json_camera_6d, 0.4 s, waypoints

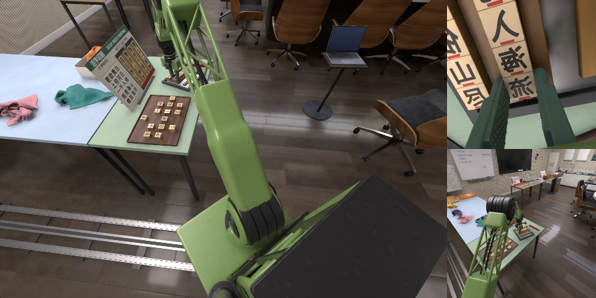R -299 -433 1090, 0 57 82, 90 35 -25, 27. Base. Camera 669, 0 -57 -82
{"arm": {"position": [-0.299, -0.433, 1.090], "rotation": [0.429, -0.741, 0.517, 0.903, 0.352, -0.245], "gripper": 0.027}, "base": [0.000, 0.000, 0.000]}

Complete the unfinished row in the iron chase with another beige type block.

{"arm": {"position": [-0.299, -0.433, 1.091], "rotation": [0.430, -0.741, 0.516, 0.903, 0.352, -0.246], "gripper": 0.042}, "base": [0.000, 0.000, 0.000]}
